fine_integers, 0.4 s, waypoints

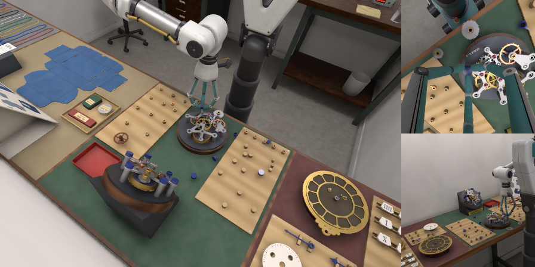R 275 -80 937, 0 0 -100, 91 41 0, 14, tips 0 -14 199, 11 6 199, -11 7 199. Camera 827 175 1547, -56 -25 -79, -50 86 8
27517,-7959,93733,-17092,-26353,56,1411,0,-1428,19869,1133,573,19909,-1123,728,19909

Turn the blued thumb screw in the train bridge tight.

27426,-7995,93740,-26943,-16069,15,19,0,221,19269,-1199,-657,18807,951,-609,18953
